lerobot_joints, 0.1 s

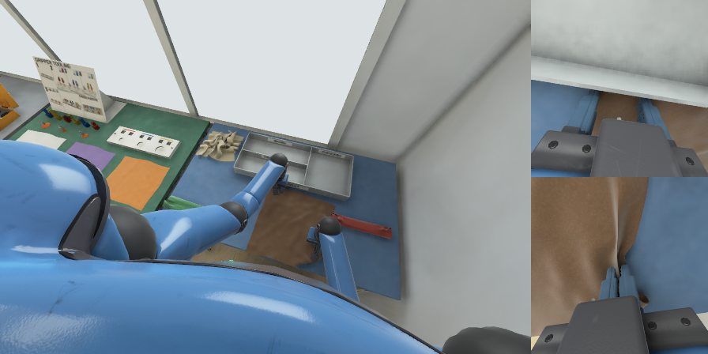R joints -19 -12 99 0 -87 19, 344 -127 14, 1 0 -100, 0 -100 0, 7. L joints -13 23 56 0 -79 13, 549 104 14, 0 0 -100, 0 -100 0, 54. Torso joints 806. Base. Camera 94 20 896, 49 15 -86, 29 -96 0
{"right_j1.pos": -18.9, "right_j2.pos": -11.7, "right_j3.pos": 99.2, "right_j4.pos": -0.4, "right_j5.pos": -87.3, "right_j6.pos": 18.9, "right_grip.pos": 7, "left_j1.pos": -13.3, "left_j2.pos": 23.4, "left_j3.pos": 56.0, "left_j4.pos": 0.2, "left_j5.pos": -79.4, "left_j6.pos": 13.4, "left_grip.pos": 58, "t1.pos": 806.1, "forward.pos": 0.0, "left.pos": 0.0, "turn_left.pos": 0.0}

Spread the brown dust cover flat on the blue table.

{"right_j1.pos": -19.3, "right_j2.pos": -11.3, "right_j3.pos": 98.4, "right_j4.pos": -0.1, "right_j5.pos": -86.8, "right_j6.pos": 19.4, "right_grip.pos": 8, "left_j1.pos": -13.3, "left_j2.pos": 23.5, "left_j3.pos": 55.5, "left_j4.pos": 0.3, "left_j5.pos": -79.2, "left_j6.pos": 13.4, "left_grip.pos": 58, "t1.pos": 805.7, "forward.pos": 0.1, "left.pos": -0.1, "turn_left.pos": 0.0}
